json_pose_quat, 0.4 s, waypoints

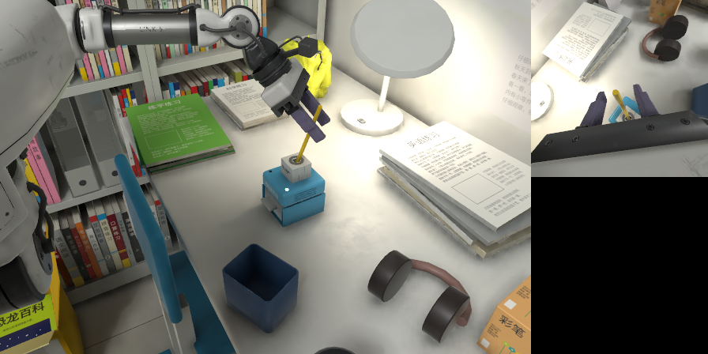R 714 -257 202, 2 -65 -76, -100 -4 0, 48. Camera 53 -363 614, 75 24 -62, 29 -96 -2
{"arm": {"position": [0.714, -0.257, 0.202], "rotation": [0.243, 0.675, -0.650, 0.250], "gripper": 0.048}}

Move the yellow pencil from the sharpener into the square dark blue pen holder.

{"arm": {"position": [0.714, -0.257, 0.201], "rotation": [0.243, 0.675, -0.650, 0.251], "gripper": 0.000}}
